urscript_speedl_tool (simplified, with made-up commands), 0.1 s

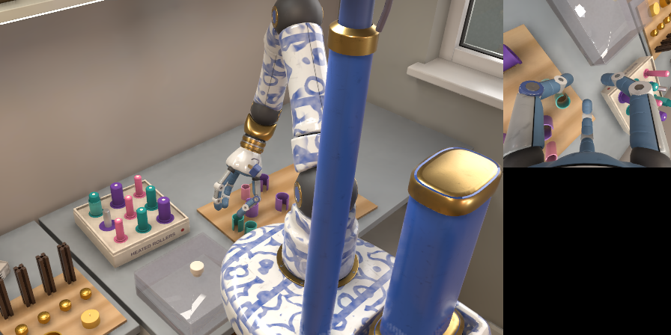R -37 858 1088, -34 83 -44, -91 -18 37, 49, tips 0 -32 147, 28 16 147, -28 16 146. Base. Camera 1750, 1 56 83, 100 -2 0

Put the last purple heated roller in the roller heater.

speedl(in_tool([-0.062, -0.273, -0.050, -0.16, 0.43, 0.25]), a=5)
rq_move(168)
set_thumb([0.000, 0.000, 0.000])
set_index([0.000, 0.000, 0.000])
set_middle([0.000, 0.000, 0.000])
set_base([0.000, 0.000, 0.00])
